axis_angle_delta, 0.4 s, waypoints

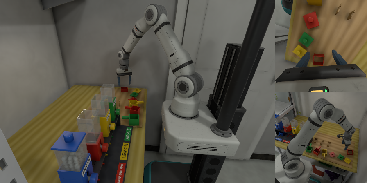R 450 -351 115, 0 1 -100, 90 43 0, 76. Base. Camera 275 688 549, 6 -90 -43, -100 -8 2

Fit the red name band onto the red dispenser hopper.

position: 1.6 -8.2 -4.6; rotation: -0.03 0.01 -1.00 11.5
